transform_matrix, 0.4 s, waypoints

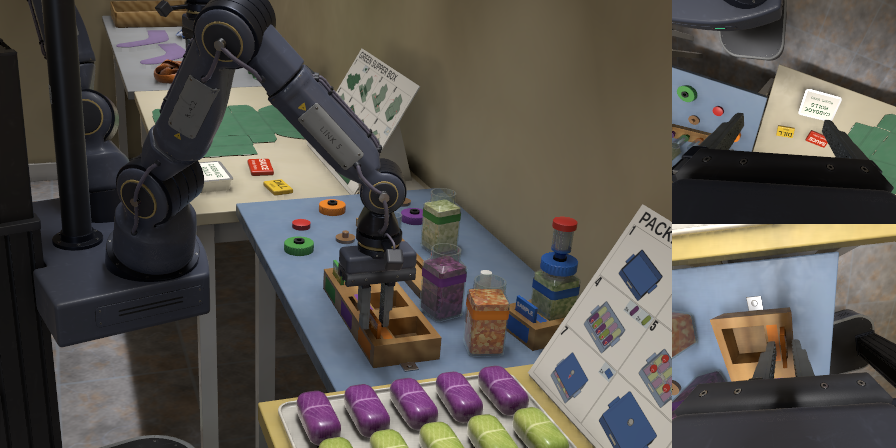R 299 -488 61, 0 1 -100, -97 24 0, 22. L 328 256 286, 0 0 -100, 0 100 0, 110. Base. Camera -404 -1517 742, 48 79 -39, 86 -51 3
right matrix: -0.241 -0.971 0.002 0.299 -0.971 0.241 0.006 -0.488 -0.006 0.000 -1.000 0.061; gripper: 0.022
left matrix: -1.000 0.000 -0.002 0.328 0.000 1.000 0.001 0.256 0.002 0.001 -1.000 0.286; gripper: 0.110
base: 0.000 0.000 0.000

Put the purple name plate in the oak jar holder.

right matrix: -0.241 -0.971 0.004 0.331 -0.971 0.241 0.004 -0.469 -0.005 -0.003 -1.000 0.115
left matrix: -1.000 0.000 -0.001 0.328 0.000 1.000 0.001 0.256 0.001 0.001 -1.000 0.286
